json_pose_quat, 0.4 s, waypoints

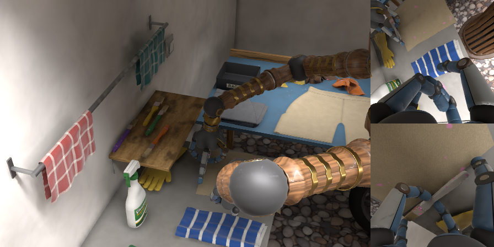R 683 -213 931, 10 1 -100, 99 11 10, 15, tips 0 -17 163, 124 0 172, 0 17 163, -125 0 172. L 487 141 1099, 14 -45 -88, -95 -30 0, 38, tips 0 30 175, -27 0 110, 0 -27 179, 12 0 140. Base. Camera 279 1205 2206, 27 -76 -59, -95 -32 -1
{"right": {"position": [0.683, -0.213, 0.931], "rotation": [0.032, 0.666, 0.744, 0.037], "gripper": 0.015, "thumb": [0.000, -0.017, 0.163], "index": [0.124, 0.000, 0.172], "middle": [0.000, 0.017, 0.163], "ring": [-0.125, 0.000, 0.172]}, "left": {"position": [0.487, 0.141, 1.099], "rotation": [0.145, 0.783, -0.572, 0.197], "gripper": 0.038, "thumb": [0.000, 0.030, 0.175], "index": [-0.027, 0.000, 0.110], "middle": [0.000, -0.027, 0.179], "ring": [0.012, 0.000, 0.140]}, "base": [0.000, 0.000, 0.000]}

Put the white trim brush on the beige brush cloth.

{"right": {"position": [0.661, -0.209, 0.941], "rotation": [0.030, 0.666, 0.744, 0.033], "gripper": 0.001, "thumb": [0.000, -0.013, 0.160], "index": [0.122, 0.000, 0.173], "middle": [0.000, 0.012, 0.160], "ring": [-0.123, 0.000, 0.173]}, "left": {"index": [-0.026, 0.000, 0.114], "middle": [0.000, -0.028, 0.179], "ring": [0.018, 0.000, 0.129]}}
